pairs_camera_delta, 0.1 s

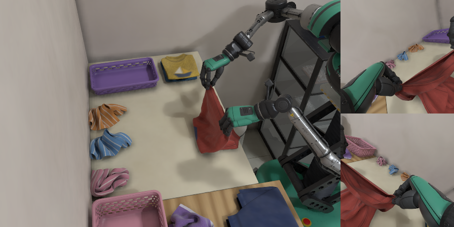R 156 -110 1331, -21 85 48, -91 0 -41, 0, tips 14 38 126, 20 52 126, 3 51 127, -13 47 122, -28 49 109. L 198 45 1163, -30 56 77, 95 18 24, 0, tips 14 -39 125, 20 -51 126, 4 -51 126, -12 -47 122, -27 -49 109. Base. Camera 1772, 0 -72 -69

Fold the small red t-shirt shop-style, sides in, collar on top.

R: position x=+1 y=-1 z=-1 rotation rx=+0.0 ry=+0.1 rz=+0.0 grip=+1 thumb thumb_x=+3 thumb_y=+24 thumb_z=-9 index index_x=-1 index_y=-13 index_z=-5 middle middle_x=+1 middle_y=-8 middle_z=-4 ring ring_x=+0 ring_y=+1 ring_z=+0 little little_x=+0 little_y=+1 little_z=+0 | L: position x=+0 y=-1 z=+0 rotation rx=+0.0 ry=+0.1 rz=-0.1 grip=+1 thumb thumb_x=+5 thumb_y=-32 thumb_z=-15 index index_x=-1 index_y=+18 index_z=-8 middle middle_x=+1 middle_y=+9 middle_z=-5 little little_x=+0 little_y=+0 little_z=+0 | base forward=+0 left=+0 turn_left=+0.0
